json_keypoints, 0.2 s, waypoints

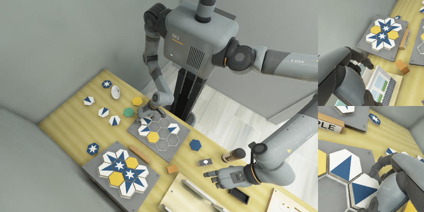R 388 -62 944, -4 2 -100, 79 -62 -4, 42, tips 16 6 121, 27 83 117, 6 45 63, -13 42 57. L 466 400 1168, 3 -5 -100, -77 64 -5, 53, tips 17 0 124, 28 -94 125, 6 -44 75, -13 -40 67. Base. Camera 649 210 1845, -39 -26 -89, -60 80 3
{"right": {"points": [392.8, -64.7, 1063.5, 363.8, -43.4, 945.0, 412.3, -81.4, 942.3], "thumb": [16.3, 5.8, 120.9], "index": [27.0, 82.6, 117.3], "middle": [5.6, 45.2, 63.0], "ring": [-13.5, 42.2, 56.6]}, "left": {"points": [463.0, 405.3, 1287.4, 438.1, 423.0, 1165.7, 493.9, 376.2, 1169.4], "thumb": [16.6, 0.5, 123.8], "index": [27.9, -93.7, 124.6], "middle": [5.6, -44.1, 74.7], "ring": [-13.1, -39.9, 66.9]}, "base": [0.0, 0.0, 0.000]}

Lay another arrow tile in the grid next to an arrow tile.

{"right": {"points": [392.6, -64.5, 1058.4, 370.0, -48.0, 939.5, 406.4, -76.6, 937.6], "thumb": [17.7, 15.8, 120.8], "index": [27.1, 74.5, 116.1], "middle": [5.6, 44.7, 63.6], "ring": [-13.4, 42.2, 56.5]}, "left": {"points": [462.5, 405.3, 1287.5, 437.9, 422.8, 1165.8, 493.3, 376.4, 1169.5], "thumb": [16.7, 0.0, 123.6], "index": [27.5, -93.8, 124.5], "middle": [5.6, -44.2, 74.2], "ring": [-13.3, -40.3, 66.4]}}
